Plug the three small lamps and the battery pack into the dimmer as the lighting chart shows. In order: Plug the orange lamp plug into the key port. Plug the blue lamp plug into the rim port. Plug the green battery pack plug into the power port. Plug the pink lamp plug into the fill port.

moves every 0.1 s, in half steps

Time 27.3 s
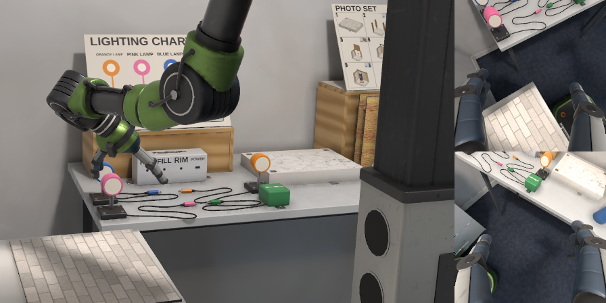C515 R591619680451570552557480580126t500425646i512574647m488574647e618564580 L449619636513582556597502474126t500575645i512426647m488426647e489559553

R501498497 L501498497
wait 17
Rt500501500i500499500m500499500 L502500499t500499500i500501500m500501500
R496498491504496498500t500509500i500491500m500491500 L507502496502494499500t500491500i500509500m500509500
R490496480508490494500t500512500i500488500m500488500 L517506494502484499500t500488500i500512500m500512500
R482494462517480485500t500511499i500489499m500489499 L528510489505468497500t500489500i500511500m500511500
R474492448527470478500t500510499i500490499m500490499 L537514484512454497500t500489500i500511500m500511500
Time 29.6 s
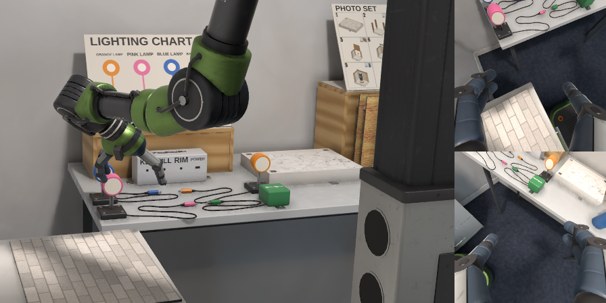C515 R589618677451570553550473582105t500438646i512560647m488560647e617564578 L451621635507581558599502485106t500562646i512439647m488439647e492560550

R467492436536458469500t500511500i500489500m500489500 L544518481519436493500t500489500i500511500m500511500
R462490432543448461500t500512500i500488500m500488500 L550520480526424489500t500489500i500511500m500511500
R462490432550442456500t500512500i500488499m500488499 L552520479533418486500t500489500i500511500m500511500
R463490434550440453500t500512495i500488494m500488494 L552520479540420482500t500489497i500511496m500511496
R464492435552442452500t500512490i500487489m500487489 L549520478540428482500t500489492i500511491m500511491
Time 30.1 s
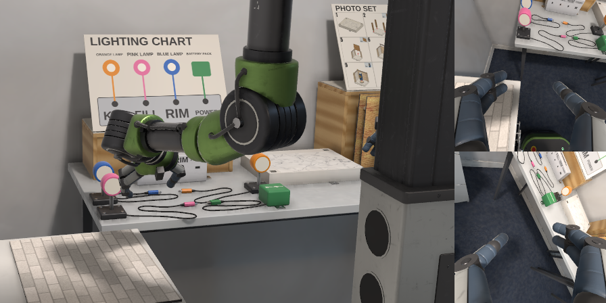C515 R581617663450566556504437578067t500457643i512541643m488541643e617564562 L461625632479568570592490537070t500545644i512457645m488457645e514564531

R465490437554442451500t500513485i500487486m500487486 L545522478539440483500t500488486i500513485m500513485
R466490439554442451500t500511489i500489490m500489490 L536518482530456488500t500488487i500511488m500511488
R466490439553442449500t500511494i500490495m500490495 L524514486521472492500t500489492i500511493m500511493
R465490437553444449500t500510497i500491498m500491498 L513508491512486497500t500490496i500510497m500510497
R464490435555446449500t500506499i500494499m500494499 L506504495506494499500t500491498i500506499m500506499
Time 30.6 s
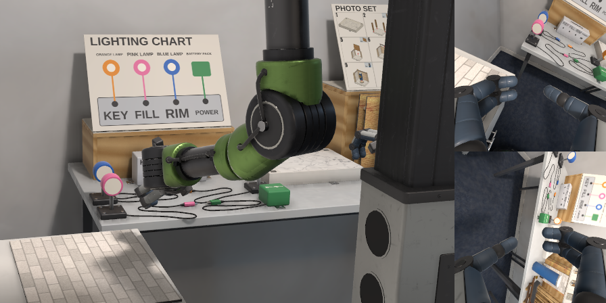C515 R574615651449562560452422540032t500475630i512524631m488524631e626561546 L467627630465558574579476556035t500527630i512475631m488475631e523563520

R462490432553446449500t500506500i500495500m500495500 Lt500494499i500505499m500505499
R461490430551448450500t500501500i500499500m500499500 Lt500495500i500505500m500505500
R463490434543456457500t500506497i500496498m500496498 Lt500498499i500502499m500502499
R466490441537466466500t500503500i500497500m500497500 L502500499t500491496i500506498m500506498
R476492456526476476500t500506497i500495498m500495498 Lt500497499i500502500m500502500
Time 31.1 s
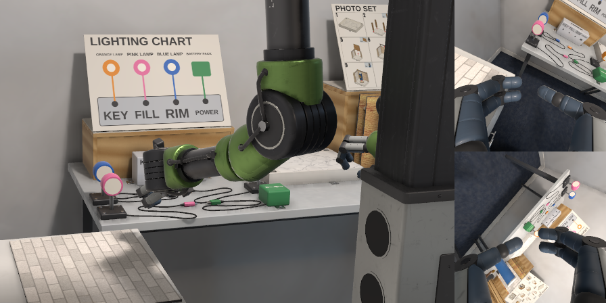C515 R566613637449558563423437495021t500481628i512519630m488519630e644557544 L467628629465557574579475556019t500518627i512481629m488481629e524563520

R483494470517486485500t500511494i500491496m500491496 Lt500493497i500506498m500506498
R492498484t500499501i500500501m500500501 Lt500503502i500499501m500499501
R496498491i500503502m500503502 Li500499501m500499501
R498500496
hold
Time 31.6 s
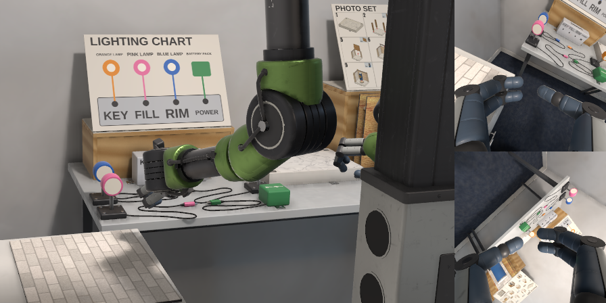C515 R564613634449557564420441489021t500481629i512518630m488518630e648556547 L467628630465557574579475556021t500520629i512482630m488482630e524563520

Lt500501501
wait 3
B503499501
B509498503
B516497505
B522496506
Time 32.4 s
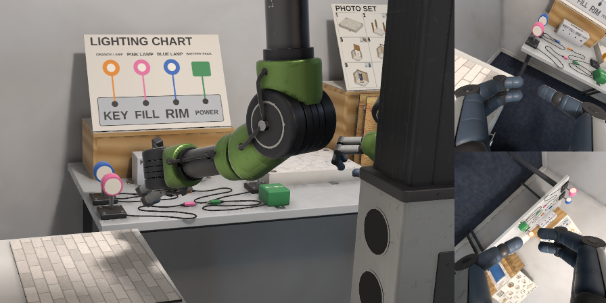C515 R563612637448557564420441488021t500481629i512519630m488519630e647556552 L466627631464557574578475557022t500520630i512482630m488482630e523563523

B528494508
B534493510
B539492511
B544491513
L500500500 B548490515
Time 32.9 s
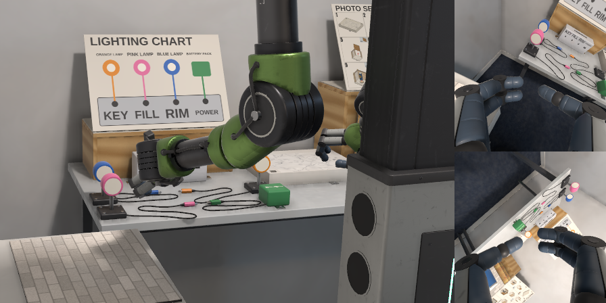C515 R556612657446557561421441485021t500481629i512519630m488519630e643556574 L459627647462557572576475560022t500520630i512482630m488482630e521563540

B552489516
B556489516
B560488517
B562488518
B564488519
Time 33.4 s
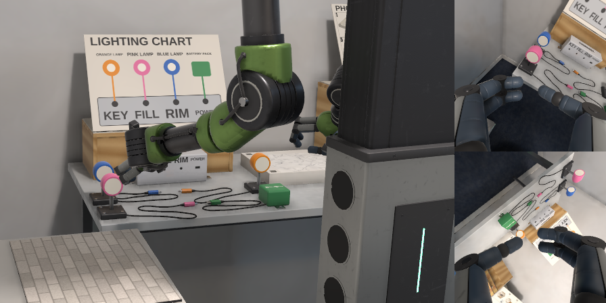C515 R543613687442557558422441480021t500481629i512519630m488519630e635556610 L446627671457557570572475565022t500520630i512482630m488482630e515563568

B565488519
B566487519
B565487519
B565487519
B563487519
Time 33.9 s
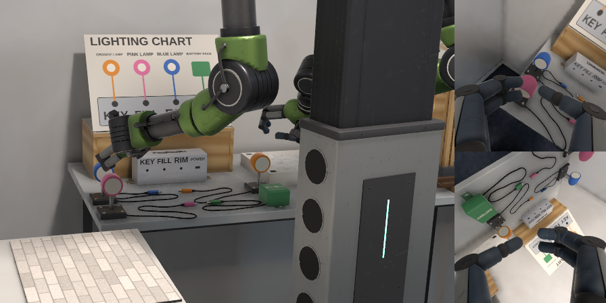C515 R525613720438558553423441474021t500481629i512519630m488519630e623556650 L430628698452557566567475570022t500520630i512482630m488482630e506563600

B561488519
B559488518
B556489516
B552490515
B548491514
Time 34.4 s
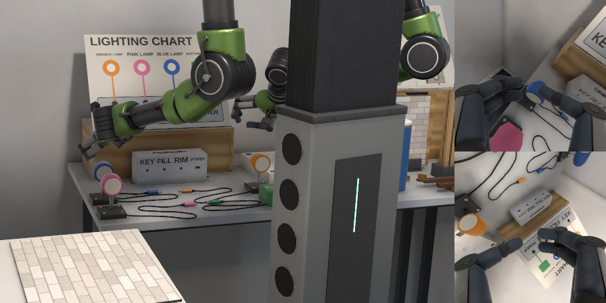C515 R507613749435558549425441470021t500481629i512519630m488519630e610556685 L414628720448558563563475574022t500520630i512482630m488482630e496563627

B543491513
B537492511
B532493509
B527494508
B521496506
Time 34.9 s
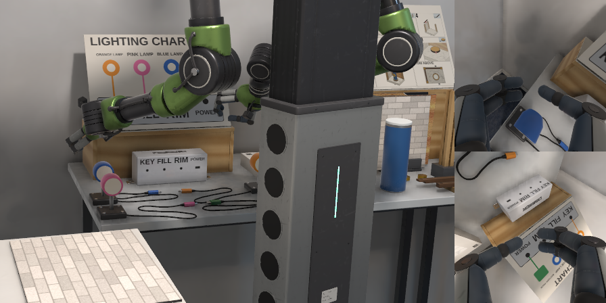C515 R496613765433558547426441467021t500481629i512519630m488519630e601556706 L404628732446557561560475576022t500520630i512482630m488482630e490563644

B514497504
B507499502
hold
hold
hold
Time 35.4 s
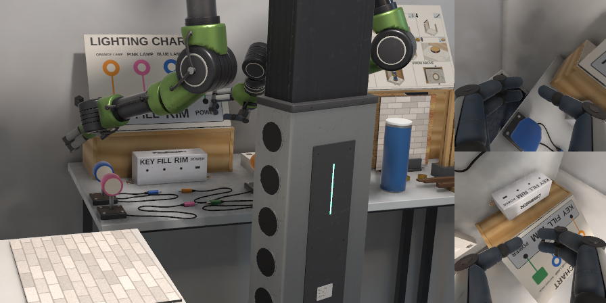C515 R493613769432557546427441466021t500481629i512519630m488519630e599556710 L401627735445557561559475577022t500520630i512482630m488482630e488563647

hold
hold
hold
R500510500e500508500 L500510500e500510500
R501524497e500524500 L501524497e500524500
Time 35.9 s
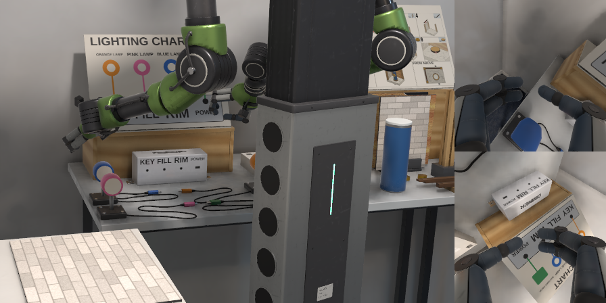C515 R493613769432558546427441466021t500481629i512519630m488519630e599556710 L401628736445557561559475577022t500520630i512482630m488482630e488563647

R501538497e500540500 L501538497e500540500
R501542497e500546500 L501542497e502546499
R502536499e500540500 L502536499e502540499
hold
hold
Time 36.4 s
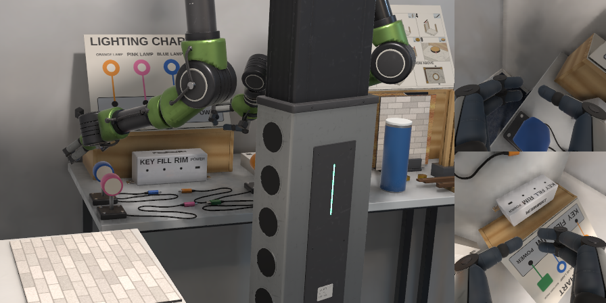C515 R493620769432557546427441466021t500481629i512519630m488519630e599564710 L401635735445557561559475577022t500520630i512482630m488482630e488571647

hold
hold
R496506497502498495500
R493512495504494489500
R486524489507486479500
R480534487511478468500
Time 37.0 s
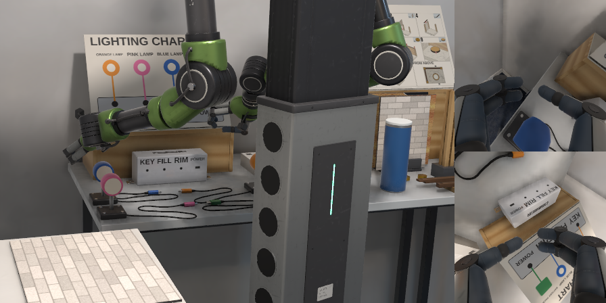C515 R492623768434560545425446463021t500481629i512519630m488519630e597565712 L401636735445557561559475577022t500520630i512482630m488482630e488571647

R474542484514466455500
R472546483516458446500
R471546481517450438500
R472544483516444437500
R473542482512440438500
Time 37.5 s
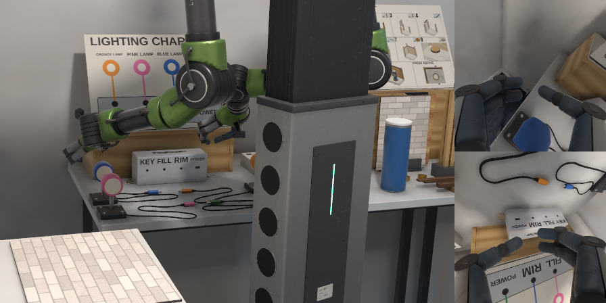C515 R487632764448578535427481435021t500480629i512519630m488519630e586569718 L401636735445557560559475577022t500520630i512482630m488482630e488571647

R474542484509438440500
R474542484506436444500
R475542485502432445500
R474544484499430447500
R472544485494428452500
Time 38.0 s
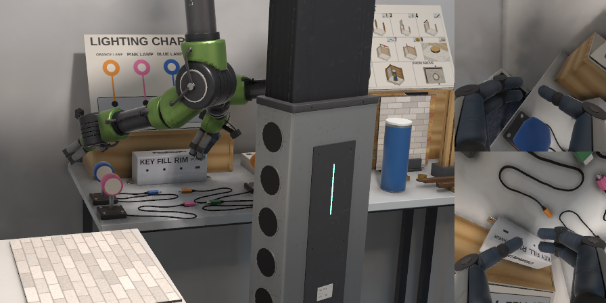C515 R481642761472594519463507407021t500480629i512519630m488519630e573572720 L401636735445557561559475577022t500520630i512482630m488482630e488571647

R472548483491428455500
R471550485489430459500
R471550485487438464500
R472546489486448471500
R479538493491464482500
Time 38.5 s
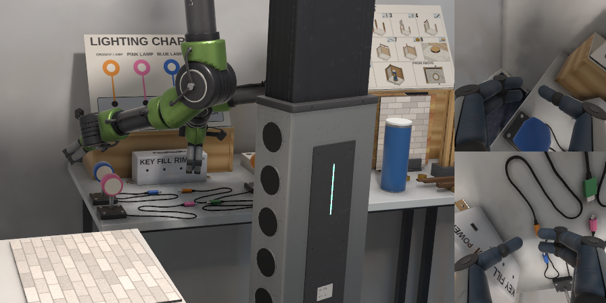C515 R475653757496600503512503401021t500480629i512519630m488519630e561572722 L401636735445557560559475577022t500520630i512482630m488482630e488571647

R487530495494480492500
R492518497
R496510497
R497506499500498500500
hold
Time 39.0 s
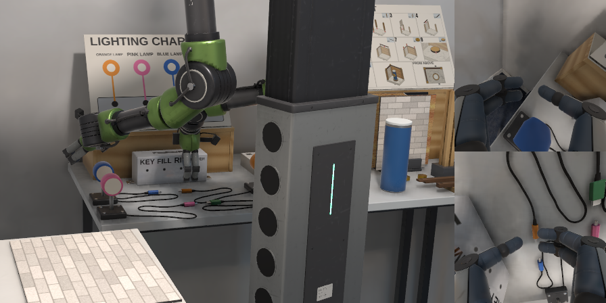C515 R473657757500600500521500402021t500480629i512519630m488519630e557572723 L401636735445557561559475577022t500520630i512482630m488482630e488571647

hold
hold
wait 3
R505498496
hold
hold
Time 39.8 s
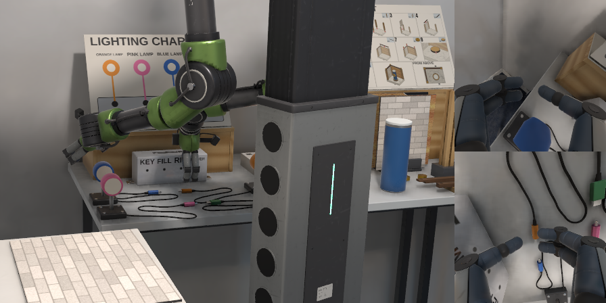C515 R473657757500600500522500402021t500480629i512519630m488519630e557572723 L401636735445557561559475577022t500520630i512482630m488482630e488571647

R502498499
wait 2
R504508494500502500500
R505518488
R506526486500502500500
R507530488500502500500
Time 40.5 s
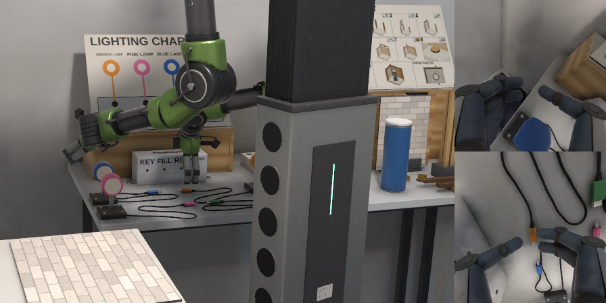C515 R474660755500600500521500402021t500480629i512519630m488519630e556572723 L401636735445557561559475577022t500520630i512482630m488482630e488571647

R505530493
R505532496
R503528496
R502524499
hold
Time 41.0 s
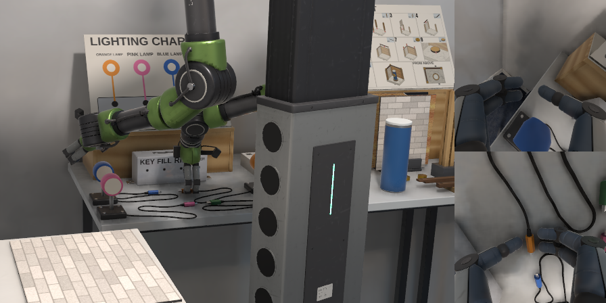C515 R474666755500600500520500402021t500480629i512519630m488519630e554572724 L401636735445557561559475577022t500520630i512482630m488482630e488571647

hold
Rt500499501
Rt500503501i500496500m500496500
Rt500504501
Rt500504501i500495500m500495500
Rt500504500i500495500m500495500
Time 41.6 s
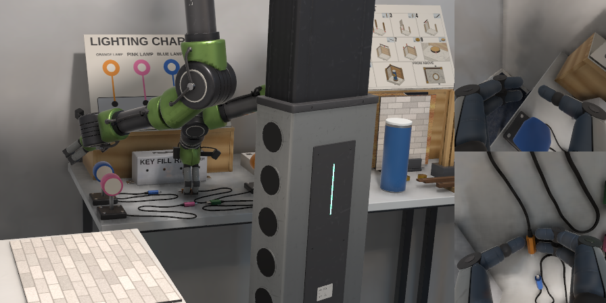C515 R474667755500600500520500402013t500485629i512515630m488515630e554572724 L401636735445557561559475577022t500520630i512482630m488482630e488571647

Rt500504500i500495500m500495500
Rt500504501i500495500m500495500
R503502496t500499501i500500501m500499500
Rt500506496i500495497m500495497
Rt500513490i500490493m500489493
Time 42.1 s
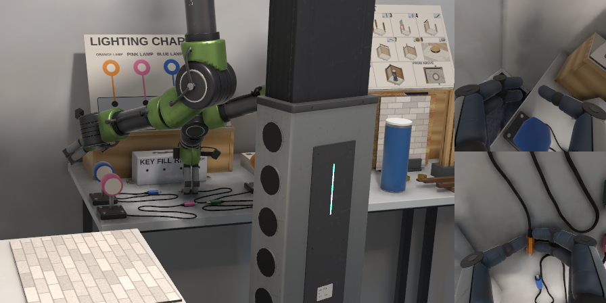C515 R474667755500600500520500402007t500487629i512511631m488512631e554572724 L401636735445557561559475577022t500520630i512482630m488482630e488571647

Rt500518487i500486491m500486491
Rm500486492
hold
hold
R502492499 L500494504497504504500
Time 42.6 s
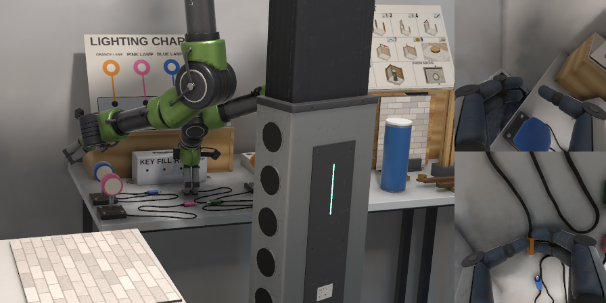C515 R474667755500600500520500402004t500490626i512510629m488512630e553572724 L401636735445557561559475577022t500520630i512482630m488482630e488571647

R502480499501502502500 L498488514490508507500
R504462498504514507500 L497480530480516514500
R507450496505526515500 L495472545470526521500
R517446494506544526500 L494466556459538529500
R528448489504558536500 L492460562451548535500
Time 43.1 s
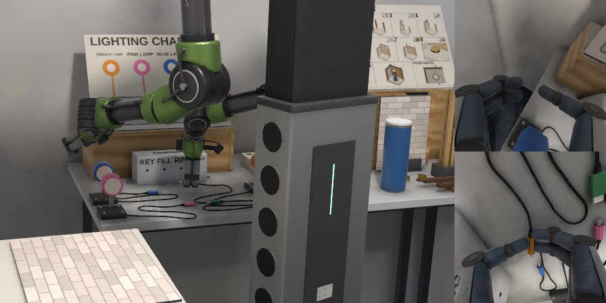C515 R475660754493600503507503400004t500490626i512511630m488512630e559572723 L400632742447560559571494570022t500520630i512482630m488482630e484572648

R538456486501568544500 L491460563445552538500
R542464482499572547500 L490460561443556539500
R545472482495574549500 L491464558442558537500
R544474481491572549500 L492464555442560537500
R543476483485570552500 L495466554442562537500
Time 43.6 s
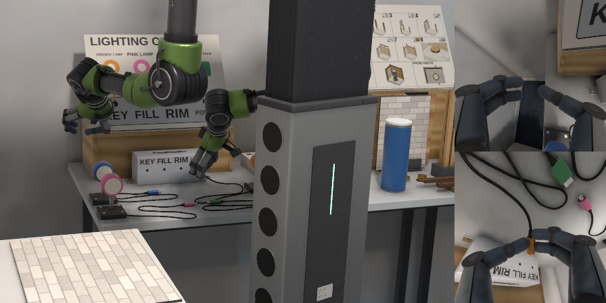C515 R482652751464592512457495410004t500490626i512511630m488512630e576571721 L398625755452569554587538530022t500520630i512482630m488482630e471572659

R544476481482568554500 L497468553444564536500
R544476481478564555500 L500470551446566535500
R546476480475562557500 L505472551447568533500
R547476482470558557500 L513476549449568532500
R548476481468554558500 L518480547448570530500
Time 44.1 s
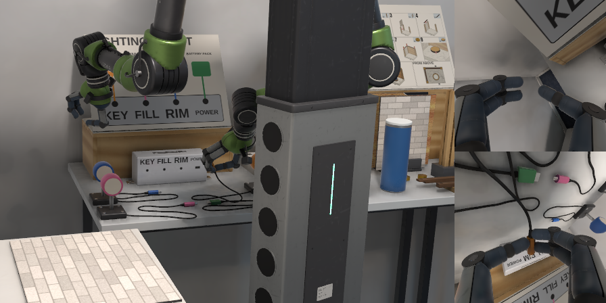C515 R491647747438575522430460441004t500490626i512511630m488512630e594567721 L399619766457577548574560470022t500520630i512482630m488482630e460569675

R546474480468546553500 L527488542450570529500
R544476481471536545500 L535494534451572528500
R535480485478524533500 L541502524453574527500
R525484488485516523500 L545510514455574526500
R513490491 L546516504456576524500
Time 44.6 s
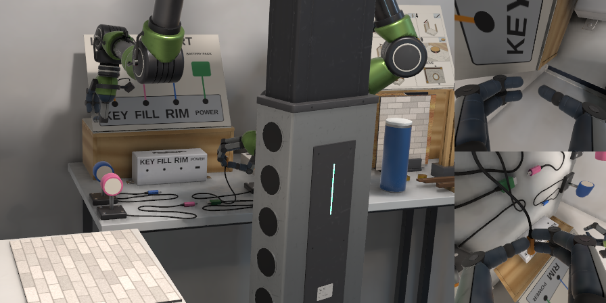C515 R498642744424559527435430469004t500490626i512511630m488512630e608561721 L406619773464584540531552420022t500520630i512482630m488482630e459566687

L545520496456576524500
R503498496 L542522490458578523500
L539524485460580522500
L540526481460582519500
L539526479462582518500
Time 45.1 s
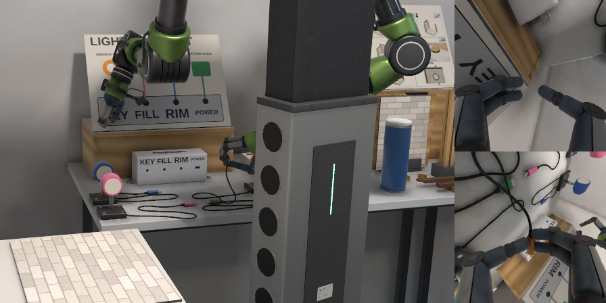C515 R499641744423557527437428471004t500490626i512510630m488512630e609560721 L415624771471590533473525407022t500520630i512482630m488482630e463566688

L538526477463582516500
L537526475465582515500
L534526474467584514500
L535528472469586513500
L535528472470586512500
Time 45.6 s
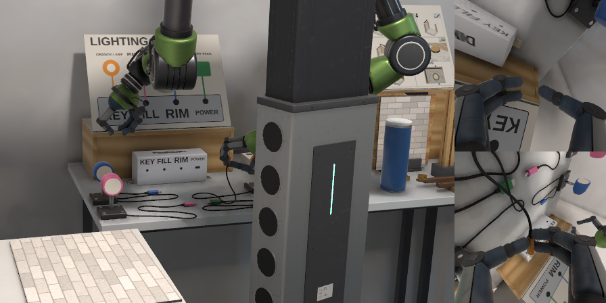C515 R499641744423557527437428471004t500490626i512510630m488512630e609560721 L423630767479595524422498437022t500520630i512482630m488482630e468569681

L534530470471586510500
L533530468473586509500
L533530468474588506500
L535530467476588505500
L534532465477588502500
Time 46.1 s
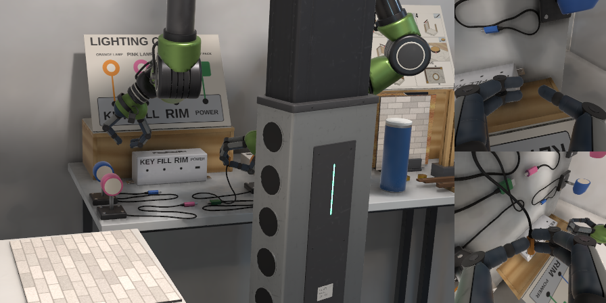C515 R499641744423557527437428471004t500490626i512510630m488512630e609560720 L429636761485598516401487491022t500520630i512482630m488482630e471572668

L536534465479588502500
L538534464480590501500
L540538463482590500500
L541540460483588497500
L543542461485586496500
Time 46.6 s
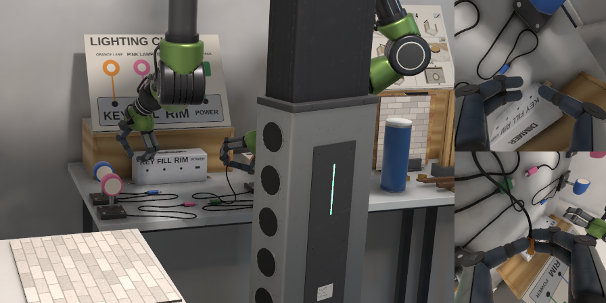C515 R499641744423557527437428471004t500490626i512510630m488512630e609560721 L438644753494600507420491559022t500520630i512482630m488482630e474572656

L544544463488582493500
L540544469490572494500
L535544476493558495500
L527536487496540495500
L519530493496524497500
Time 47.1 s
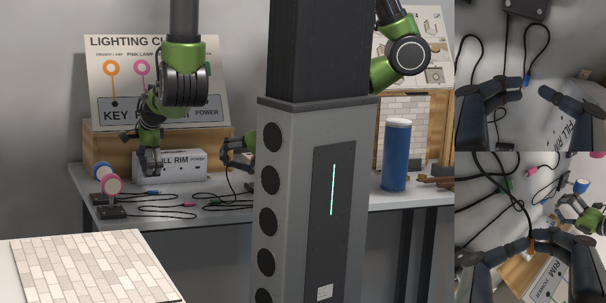C515 R499641744423557527437428471004t500490626i512510630m488512630e609560721 L447653747499600501457499590022t500520630i512482630m488482630e475572651

L513520498499512498500
L506512499
L504506500
hold
hold
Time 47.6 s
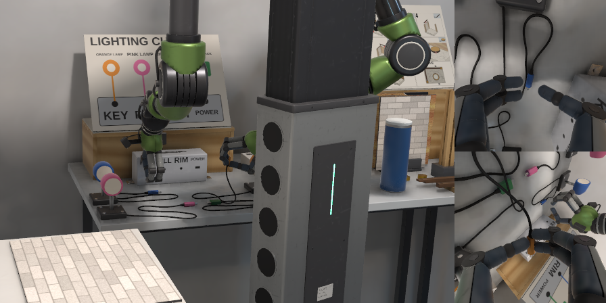C515 R499641744423557527437428471004t500490626i512510630m488512630e609560721 L448656747500600500462500593022t500520630i512482630m488482630e475572652

hold
hold
hold
R497500499
L501498497
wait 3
L501512497t500498499i500501500m500501500
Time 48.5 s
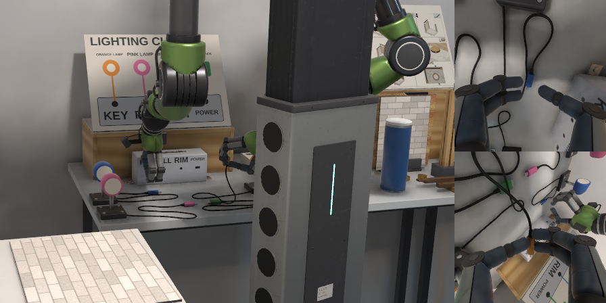C515 R499642744423557527437428471004t500490626i512510630m488512630e609560720 L448656747500600500462500593022t500520630i512482630m488482630e475572651

L502524499t500494497i500504499m500504499
L502534499t500497499i500501500m500501500
L502536499t500494497i500505498m500505498
L502536499t500502502i500499501m500499501
L500532500i500499501m500499501
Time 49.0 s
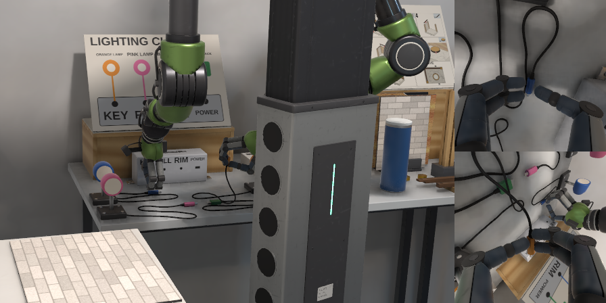C515 R499642744423557527437428471004t500490626i512510630m488512630e609560720 L449662747500600500462500593013t500515627i512485629m488485629e474572654

L495524513
L488514526
L488510526
L494512514
L498510505
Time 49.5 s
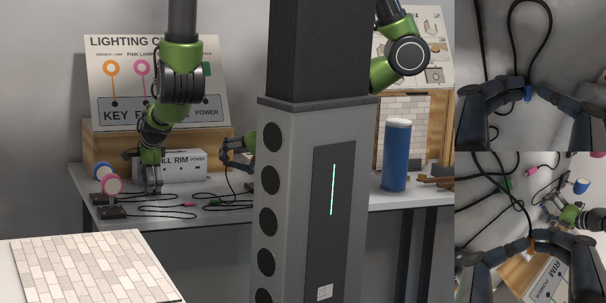C515 R499642744423557527437428471004t500490626i512510630m488512630e609560720 L447666751500600500462500593018t500518630i512483630m488483630e473572660

hold
Lt500496500i500504500m500504500
Lt500495500i500505500
hold
Lt500495500i500505500m500504501
